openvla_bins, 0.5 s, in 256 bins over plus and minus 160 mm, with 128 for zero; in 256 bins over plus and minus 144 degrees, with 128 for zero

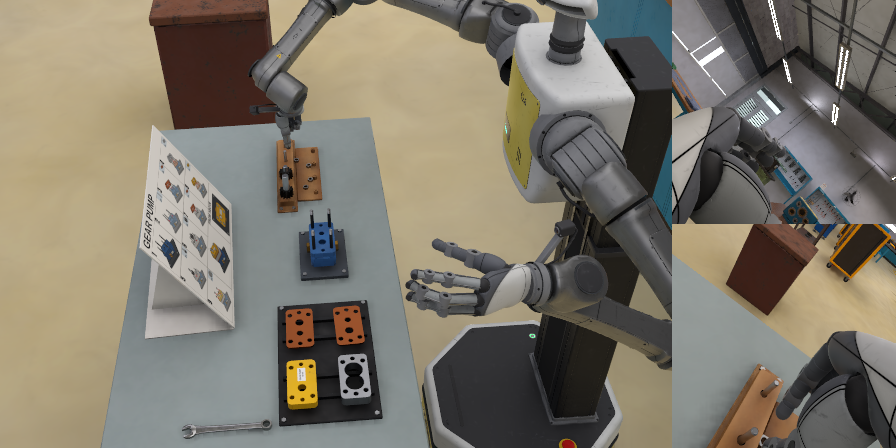R -128 -222 2046, 4 76 65, -7 -64 76, 9, tips 16 33 134, 17 69 135, 7 47 80, -11 43 71. L 136 52 1120, -91 -34 23, 37 -43 82, 104, tips 9 10 133, 25 -112 135, 7 -113 135, -11 -113 131. Base. Camera 1279, -3 -75 -66

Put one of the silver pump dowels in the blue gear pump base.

125 133 132 128 128 128 21 128 128 128 128 128 128 128 128 128 128 128 128 128 128 128 128 128 128 255 128 128 128 128 128 128 128 128 128 128 128 128 128 128 128
